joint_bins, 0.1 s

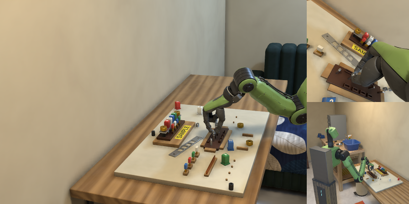R joints 9 24 122 -102 39, 473 -314 895, 0 -3 -100, 80 -60 1, 2, tips 15 33 125, 16 57 126, 6 44 69, -10 41 61. Torso joints 688. Base. Camera 892 950 1491, -15 -93 -34, -98 18 -5

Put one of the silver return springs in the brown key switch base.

128 128 127 129 128 0 128 128 128 128 128 128 128 128 128 128 128 128 128 128 128 128
